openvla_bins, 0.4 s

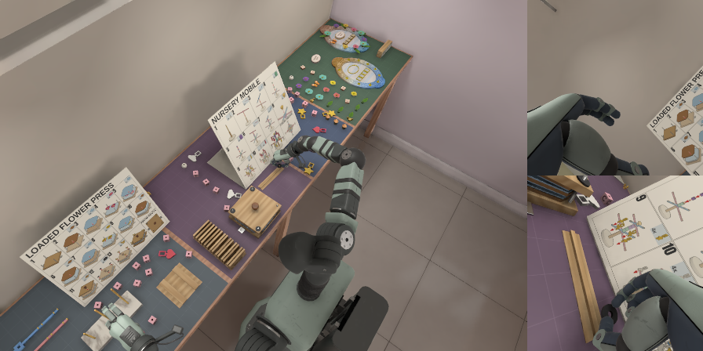R 73 -44 1662, -5 54 84, -99 -12 2, 8, tips 15 24 91, 15 53 92, 6 37 53, -8 34 48. L -388 379 950, -60 1 80, 54 74 40, 63, tips 12 -1 105, 20 -77 105, 5 -77 106, -8 -34 55. Base. Camera 1407, 4 -53 -84

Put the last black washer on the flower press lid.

114 148 100 114 73 152 0 128 128 128 128 128 128 128 128 128 128 129 127 128 128 128 128 128 128 200 128 128 128 128 128 128 128 128 128 128 128 128 128 128 128
